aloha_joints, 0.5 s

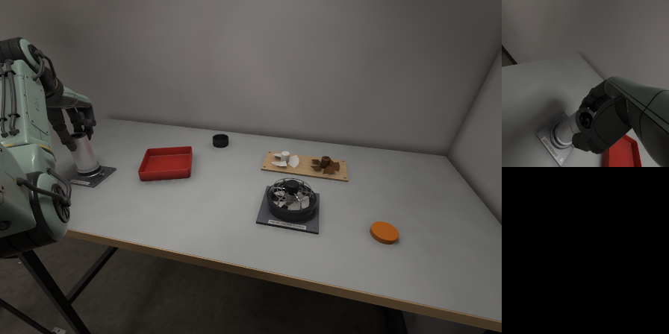R joints -83 22 100 -13 -87 20, 187 609 987, -1 0 -100, 51 86 0, 44, tips 19 21 149, 31 84 150, 8 84 150, -13 51 68. Torso joints 722. Base. Camera 213 -198 1312, 49 68 -54, 82 -58 1
[-1.443, 0.377, 1.739, -0.234, -1.511, 0.351, 0.38, 0.019, 0.021, 0.149, 0.031, 0.084, 0.150, 0.008, 0.084, 0.150, -0.013, 0.051, 0.068, 0.722, 0.000, 0.000, 0.000]

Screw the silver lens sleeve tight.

[-1.580, 0.525, 1.494, -0.639, -1.798, 1.122, 0.26, 0.022, 0.042, 0.145, 0.030, 0.075, 0.148, 0.008, 0.076, 0.147, -0.013, 0.051, 0.068, 0.722, 0.000, 0.000, 0.000]
